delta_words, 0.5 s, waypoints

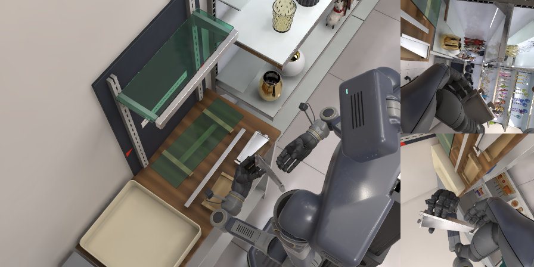R 219 1542 667, -44 -45 -78, -61 78 -10, 48, tips 15 15 124, 21 78 125, 4 79 125, -12 79 122, -28 81 109. L 124 1501 649, 73 -56 38, 10 -47 -88, 51, tips 15 10 123, 22 -57 124, 4 -55 122, -12 -51 117, -28 -84 109. Base. Camera 2528, -5 89 45, 100 5 0

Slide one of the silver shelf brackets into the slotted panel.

R right 2 down 2 near 15 tipnear 13 cw 4 close 1t500500500i500500500m500500500r500500500l500500500 L right 18 up 20 near 2 tipaway 5 tipright 16 close 15t498491501i499509496m500502499r501506497l500500500 B500500500
